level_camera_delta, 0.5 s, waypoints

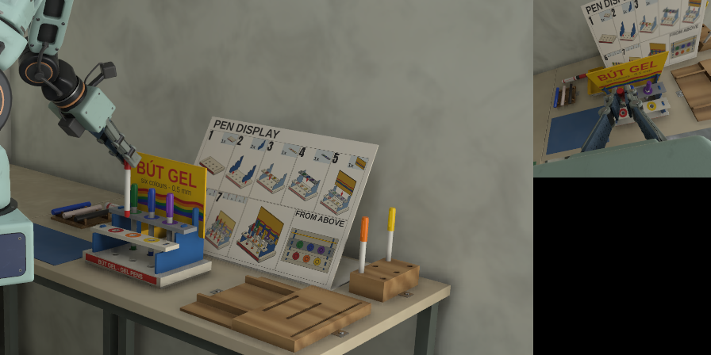R -249 357 1646, 45 69 57, 78 0 -63, 11. Base. Camera 567, 1 23 97, 100 -5 0

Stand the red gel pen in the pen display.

R476527515500500500489 B500500500
